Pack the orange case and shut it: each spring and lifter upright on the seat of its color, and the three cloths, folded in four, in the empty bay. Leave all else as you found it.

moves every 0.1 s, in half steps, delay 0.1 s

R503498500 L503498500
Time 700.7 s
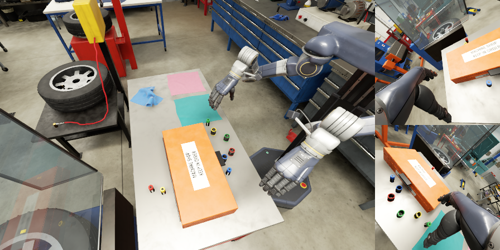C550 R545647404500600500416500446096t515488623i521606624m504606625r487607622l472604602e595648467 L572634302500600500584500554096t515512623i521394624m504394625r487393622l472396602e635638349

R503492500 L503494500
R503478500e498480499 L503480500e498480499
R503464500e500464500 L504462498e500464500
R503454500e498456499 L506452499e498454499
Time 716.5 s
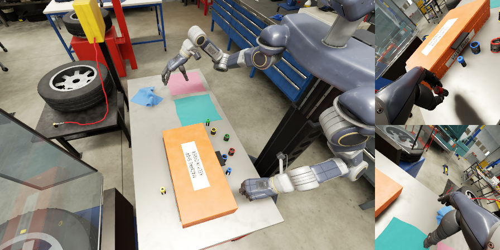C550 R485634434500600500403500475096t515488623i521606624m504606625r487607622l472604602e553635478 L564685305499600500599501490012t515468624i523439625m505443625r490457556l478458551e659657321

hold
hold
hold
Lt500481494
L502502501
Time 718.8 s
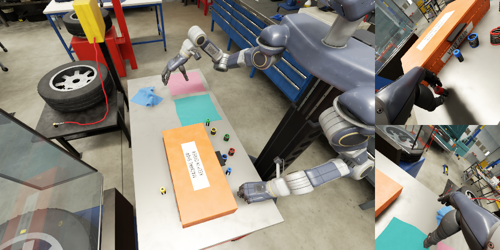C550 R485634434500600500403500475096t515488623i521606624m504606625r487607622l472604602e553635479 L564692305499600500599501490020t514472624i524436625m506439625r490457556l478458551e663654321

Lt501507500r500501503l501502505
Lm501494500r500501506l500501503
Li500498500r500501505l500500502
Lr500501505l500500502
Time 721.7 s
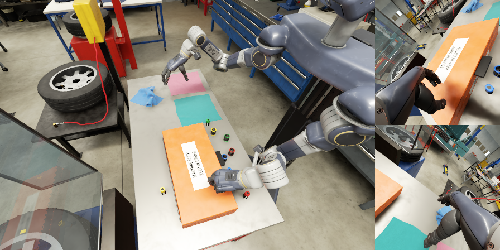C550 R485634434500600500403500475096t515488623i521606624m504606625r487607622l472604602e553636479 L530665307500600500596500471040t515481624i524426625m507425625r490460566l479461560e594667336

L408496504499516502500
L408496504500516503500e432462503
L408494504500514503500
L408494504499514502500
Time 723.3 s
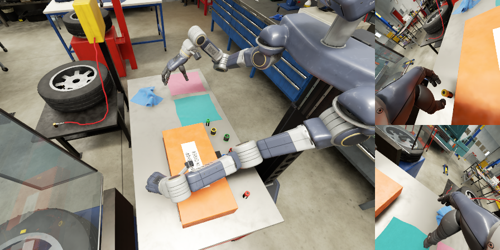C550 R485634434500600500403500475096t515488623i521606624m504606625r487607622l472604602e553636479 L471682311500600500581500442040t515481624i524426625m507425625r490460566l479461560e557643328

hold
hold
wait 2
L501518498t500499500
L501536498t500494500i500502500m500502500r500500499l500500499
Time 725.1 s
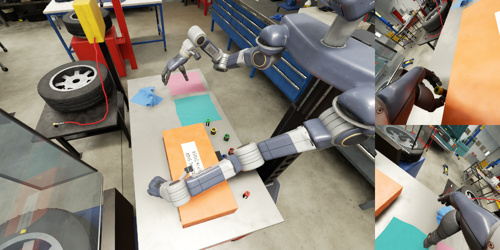C550 R485634434500600500403500475096t515488623i521606624m504606625r487607622l472604602e553636479 L470692311500600500581500442025t515474624i524434625m506433625r490460567l478461559e559645326

Lt500496500i500505500m500504500
Li500505500m500504500
Lt500496500i500506500m500504500
Lt500501500i500501499m500504500
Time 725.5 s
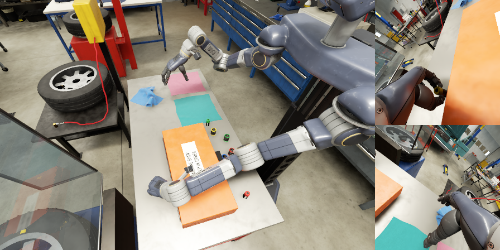C550 R485634434500600500403500475096t515488623i521606624m504606625r487607622l472604602e553636479 L470692311500600500581500442017t515471624i524439626m506438625r490460567l478461559e559645326

Li500500499m500504500
Lm500505500
Lt500498500i500501500m499500500
Lt501489498i499504499m500502499r500500498l501500499
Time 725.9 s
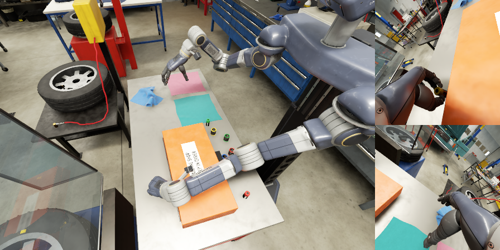C550 R485634434500600500403500475096t515488623i521606624m504606625r487607622l472604602e553636479 L470692311500600500581500442017t515472624i524440625m506442626r490460567l478461559e559645326

Lt501485496i499506498m500503497r500500497l501500497
Lt501488497m500504498
Lt501488496i499507498m500505497r500500497
Lt501487496i498508498m499507497r500500497l501500498
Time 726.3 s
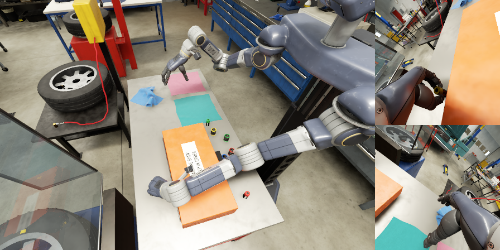C550 R485634434500600500403500475096t515488623i521606624m504606625r487607622l472604602e553636479 L470692311500600500581500442014t515469624i524440625m506441625r490460564l479461557e559645326

Lt501486496l501499498
Li498508497r500500497l500499498
Lt501485495i499509497r500500497l500500498
Lm500507497l500500498
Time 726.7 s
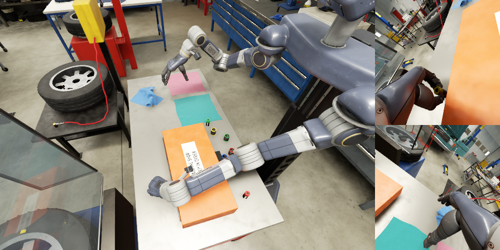C550 R485634434500600500403500475096t515488623i521606624m504606625r487607622l472604602e553636479 L470692311500600500581500442013t515469624i523441625m506442625r490460561l479460554e559645326

Rr500499500 Lt502484495r500499497l500499498
Ri501500500m501500500r500480501l501492504 Ll500499498
Ri502500500m502500500r501448487l503463506
Rr502437457l507439486 Lr499499499l500499499
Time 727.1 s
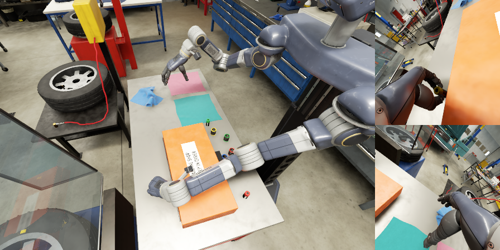C550 R485634434500600500403500475096t515488623i522605624m504606625r487595623l472600605e553636479 L470692311500600500581500442013t514469624i524441625m506441625r491459557l479459552e559645326

Ri502500500r502456447l507444457
Rr502484459l505472452
Rr501498486l501496470 Lr500499499
Rr500500498l500501493
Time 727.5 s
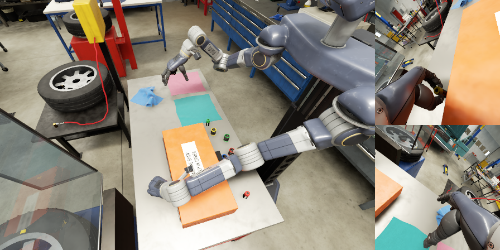C550 R485634434500600500403500475096t515488623i524605624m506606625r490540570l479538565e553636479 L470692311500600500581500442013t514469624i524441625m506441625r490458557l478458551e559645326

R504500495t500501500m500499500r500500498l500500498 L503496500
R515504484499498504500r500501496 L503478500
R529510467497496508500t500503501i500498501m500497500 L501452498
R543516452497494510500 L501426498t502483495i498509497r500499499
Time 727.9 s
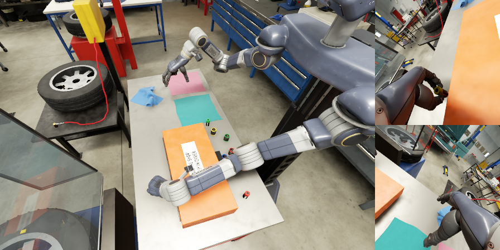C550 R487635431498600499403498474096t515489623i524605624m506606625r490540567l479539560e554637478 L470689311500600500581500442013t514469624i524441625m506441625r490458556l478458551e558644327

R552520439497492513500t500504501i500496501m500496500 L504410498t503482494i498510496m500508496
R555522433496492515500t500506501m500499500l500500499 L508406496t503480493i498511496m500509496e479472507
R556524432495492513500t500513503i500495502m500496501r500500498l500501498 L516408492
R555524433495492513500t500503501i500499500m500498500r500499500l500501500e538546471 L540428481501494498500
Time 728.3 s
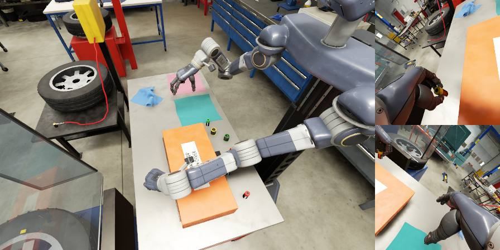C550 R497640418488599496406488469092t515494625i524601626m506602625r490540566l478539560e559646473 L471671311500600500581500442012t515469624i524441625m506442625r490457556l478458551e555640328

R555524433496492515500t500512501i499493501m500492500r500500498l501501499e541544466 L565450469501486498500
R553524432496492515500t500496498i500499499m501498499r500500501l501500501e545548459 L580472463501484498500
R551524431495492513500t500497498i500498499m501496500e551548454 L584484461500484500500
R544522438493492515500t500496498i500499499e560544453 L578492465500486500500
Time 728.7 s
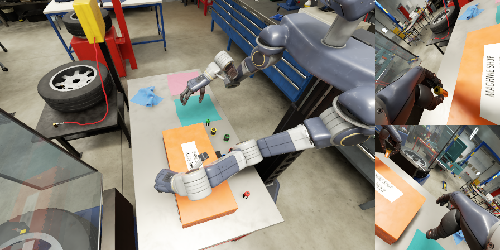C550 R508645404478597492410476464080t515501626i523596626m506597625r490540565l479540559e569656465 L485661304500600500587500450012t515469624i524441625m507441625r490457556l478458551e558643330

R536520447493494515500t500506501i500497501m500494500r500500499l500500499e571538454 L567494469501488498500
R534518450492494514500t500503500i500496500m500496500r500500501l500499500e568522472 L563494471501490498500
R531516448492492514500t500509501i500495501m500496500r500500499l500500499e542494518 L563492471501490498500
R532518446493492515500t500497499i500502499m499500500r500500501l500500501e510472556 L566492471498488499500
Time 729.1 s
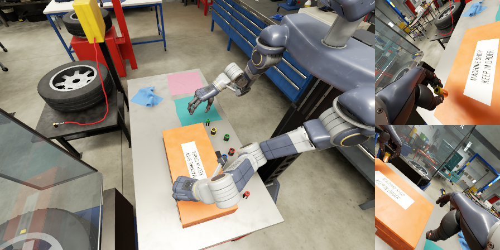C550 R514649391468593485415464462075t515502625i523593626m507592625r490540566l479539559e583664457 L499659297500600500591501458012t515469624i524441625m507441625r490457556l478458551e563649330

R536524442493492515500t500499500i500501500m500499500e483460568 L570492469498486499500
R541528435490490515500t500507500i500497500m500495500r500500499l500500499e461462556 L579492468501486498500
R538524438490490515500t500501500i500498500m500497500r499500500l501500500e454470535 L573492471501488498500
R529516454493492512500t500502500i500497500m500497500r499500500l501500500e463482514 L554494479500492500500
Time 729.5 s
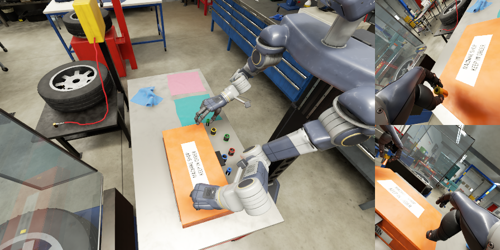C550 R521654378458588477422452459069t515506625i523591626m506589625r490540566l479539559e581657469 L515658291500600500595500468012t515469624i524441625m507441625r490457556l478458551e568654329

R520510468495494509500t500499499i500497499r500500501l500500501e472490503 L541494484500492500500
R518510474497496508500e481498498 L535494484498492499500e540530452
R520512475497496508500t500511500i500496500m500494499r500500499l500500499e485500493 L536496490498494499500e564542428
R523514467495498509500t500501500i500498500m500499500r500501500l501500500e476502489 L547500489501494498500e571538431
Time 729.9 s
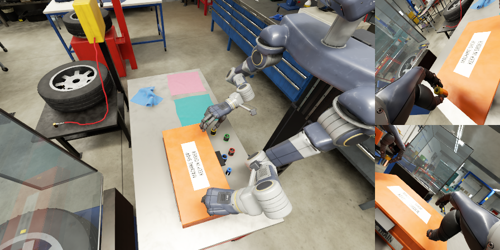C550 R525657370453584472428446457066t515506624i523588625m506588625r490540566l479539560e575655470 L524657287500600499596500473012t515469624i524441625m507441625r490457556l478458551e573658324

R532518456494498511500t500509500i500494501m500495500r500500498l500500499e460506474 L562498482502490501500e579530435
R539522447493498509500t500499500i500497500m500499501r500500501l500500501e451512459 L573498481502488501500e586526438
R544526443493500509500t500503500i500499500m500497500r500499500l500500499e452516445 L579498483503486500500e588520449
R546526445493500512500t500499500i500499500r500500501l500500501e460518438 L582498483501486498500e586514461
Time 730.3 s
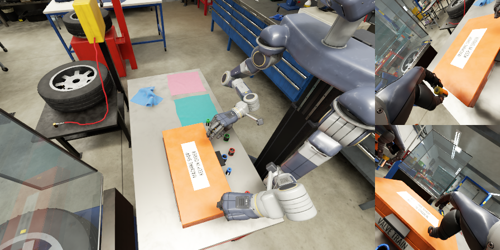C550 R532661360448579468432439459055t515513625i523583626m506583626r490540566l478539559e567656465 L537656283500600500598500481012t515469624i524441625m507441625r490457556l478458551e591665309

R545528446493500512500t500502500m500498500l501500500e468518437 L581498484500486500500e582510473
R542530449493500512500t500499500i500499500m500499500e476518436 L579498486500486500500e578508482
R536534454494500511500i500499500e481514440 L577498486500488500500e571504490
R522542462e484508452 L573500488501488498500t504481494i497512496e566502496
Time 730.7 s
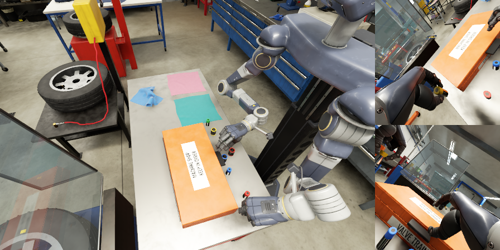C550 R541667348441572464438431462054t515513625i523582626m506581625r490540566l479539560e559660451 L554656280500600500600500491012t515469624i524441625m507441625r490457556l478458551e609668304

R511544473e495506471 L564500489501488498500e557500499
R504538482 L550498491500492500500e543500500
R502526491 L532498495500496500500e527498501
R501512498 L517498498e513498500
